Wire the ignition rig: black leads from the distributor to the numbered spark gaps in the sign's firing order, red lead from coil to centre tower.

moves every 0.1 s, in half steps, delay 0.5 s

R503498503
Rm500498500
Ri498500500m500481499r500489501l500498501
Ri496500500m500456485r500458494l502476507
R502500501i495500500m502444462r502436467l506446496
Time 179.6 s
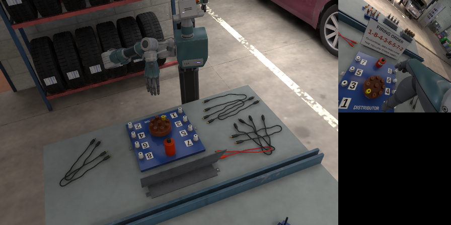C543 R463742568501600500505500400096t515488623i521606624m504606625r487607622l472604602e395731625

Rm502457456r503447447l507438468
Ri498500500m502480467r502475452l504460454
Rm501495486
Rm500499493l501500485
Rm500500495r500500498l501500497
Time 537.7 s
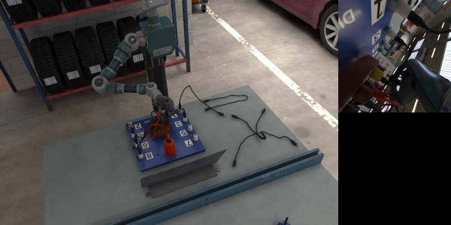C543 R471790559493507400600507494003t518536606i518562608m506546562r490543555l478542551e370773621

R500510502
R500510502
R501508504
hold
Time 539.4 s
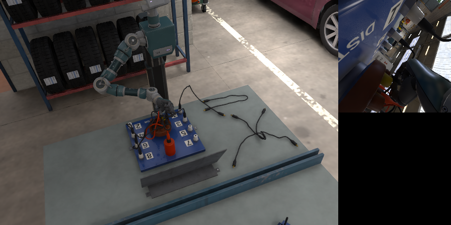C543 R470795559493499400600501493002t517536606i518562608m506546562r490543555l478542551e370778624

hold
hold
R494522501
hold
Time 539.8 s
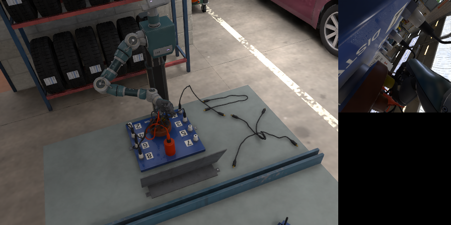C543 R470796559493498400600501493002t516537606i518562608m506546562r490543555l478542551e370778625

hold
R498512500
R502504500
R498512500
R491522504
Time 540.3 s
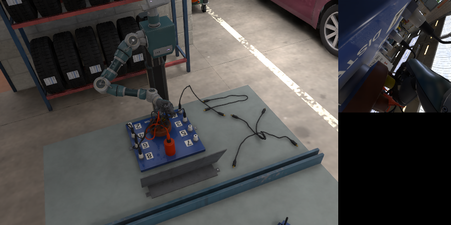C543 R470796559493498400600500493002t516537606i518562608m506546562r490543555l478542551e370779625

R492526502
R496526501
R494526500
R491526498
R492520500
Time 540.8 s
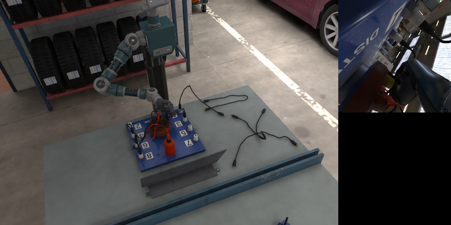C543 R470796559493499400600501493002t517537606i518562608m506546562r490543555l478542551e370778624

R493518504
hold
hold
R500508502
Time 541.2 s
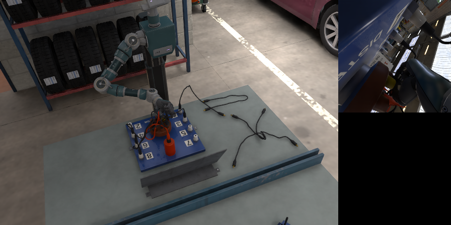C543 R470797559493498400600501493002t516537606i518562608m506546562r490543555l478542551e370779625

R505500503
R507496502
hold
hold
R502498501498500500500
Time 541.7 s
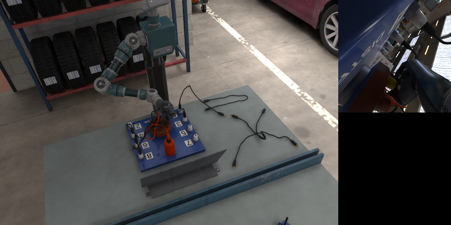C543 R470797559493499400600501493002t516537606i518563608m506546562r490543555l478542551e370779625

Rt501514491i503485491
Rt500510494i502489494
Rt500508496i502492496
Rt500507496i501493496
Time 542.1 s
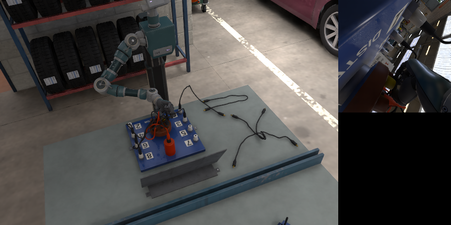C543 R470797559493500400600502493002t518537606i518562608m506546562r490543555l478542551e371779625

R500500502
Rt500504498i500496498
Rt500501500i500499500
Rt500499500i500501500
Rt500498501i500501500
Rt501498501i500502499
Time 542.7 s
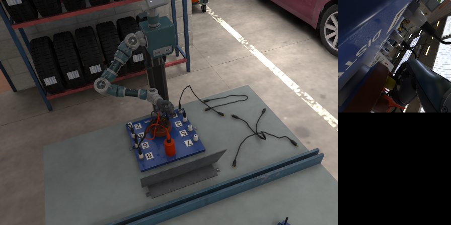C543 R470797559493499400600502493003t517536606i518561608m506546562r490543555l478542551e371779624

Rt501497501i500503500
Rt500494500i499505500m500499504r500498504l500499503
Rt500494500i500503500m500499506r500499503
Rr500498507l501498506
Rm500500506r500499504l501499503
Rm500500505
Rm500499505r500500502l500500502
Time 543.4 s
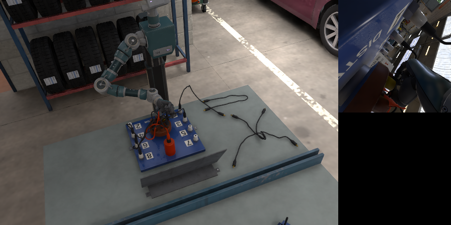C543 R470797559493499400600502493007t518533607i518564608m506546562r490543555l478542551e371779624

R503494514r500500502
R504484530m500499502r500500502
R505462542r500500502l500500502
R505434542r500500502e491476490
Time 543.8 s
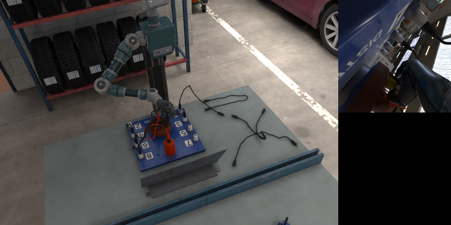C543 R470797559493499400600502493014t518527607i518567608m506544569r490541562l478540556e371779624

R505408534l501500501e491466482
R502396524l501500501e495460479
R502396516e497460478
R502406510e500462477
